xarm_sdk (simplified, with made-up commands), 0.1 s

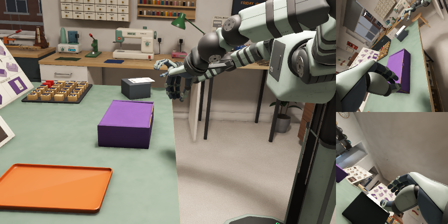R 585 -384 110, 56 69 -45, 38 26 89, 30, tips 13 18 104, 18 60 105, 3 61 105, -10 61 103. L 451 230 184, 9 -11 -99, -70 70 -14, 7, tips 13 -29 105, 17 -49 106, 3 -48 105, -11 -50 102. Base. Camera 416 1036 442, 8 -93 -36, -99 -10 5
right.set_servo_cartesian([585.2, -383.8, 109.6, 117.0, -6.6, 137.4])
right.set_gripper_position(315)
right.move_thumb(12.7, 18.1, 104.0)
right.move_index(17.7, 60.4, 105.2)
right.move_middle(3.4, 60.9, 105.0)
right.move_ring(-10.2, 61.4, 102.6)
left.set_servo_cartesian([451.1, 229.7, 184.1, -171.9, -0.6, -135.0])
left.set_gripper_position(70)
left.move_thumb(12.8, -29.3, 104.9)
left.move_index(17.3, -48.6, 105.6)
left.move_middle(3.2, -48.5, 105.5)
left.move_ring(-10.6, -49.6, 101.9)
base.move(0.0, 0.0, 0.0)

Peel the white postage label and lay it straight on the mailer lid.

right.set_servo_cartesian([598.7, -373.8, 87.4, 116.8, -6.5, 137.3])
right.set_gripper_position(322)
right.move_thumb(12.8, 18.2, 103.8)
right.move_index(17.9, 61.1, 105.1)
right.move_middle(3.4, 61.0, 105.0)
right.move_ring(-10.2, 61.3, 102.6)
left.set_servo_cartesian([451.0, 229.8, 184.4, -171.9, -0.5, -135.0])
left.set_gripper_position(72)
left.move_thumb(13.0, -29.3, 104.9)
left.move_index(17.3, -48.8, 105.7)
left.move_middle(3.2, -48.7, 105.5)
left.move_ring(-10.7, -49.8, 102.0)
